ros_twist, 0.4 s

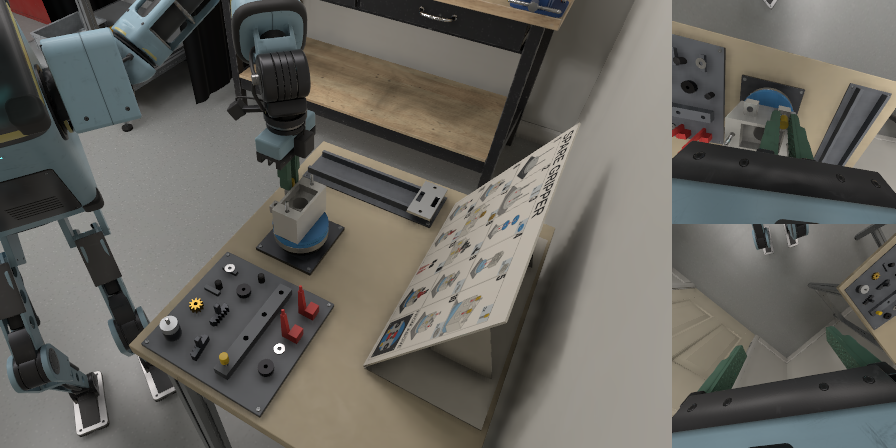R 429 -55 1186, 0 0 -100, 0 100 0, 110. L 305 498 971, -1 1 -100, -54 84 1, 12. Base. Camera 904 254 1554, -59 34 -74, 47 88 3

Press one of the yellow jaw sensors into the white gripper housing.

right_twist: {linear: {x: 0.000, y: 0.000, z: 0.000}, angular: {x: 0.00, y: 0.00, z: 0.00}}
right_gripper: {position: 0.110}
left_twist: {linear: {x: 0.000, y: 0.000, z: -0.030}, angular: {x: 0.00, y: 0.00, z: 0.00}}
left_gripper: {position: 0.006}
cmd_vel: {linear: {x: 0.000, y: 0.000}, angular: {z: 0.000}}
